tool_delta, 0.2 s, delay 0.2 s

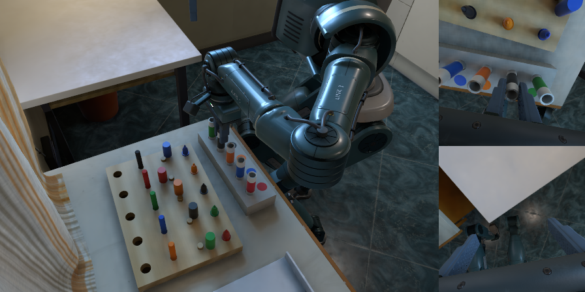R -74 505 1033, 0 100 0, -7 0 100, 110. L 11 633 620, 1 100 0, -43 0 90, 19. Base. Camera 727, 1 74 68, 100 -1 0

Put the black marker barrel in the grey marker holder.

R500500500 L500500503500500500515 B500500500
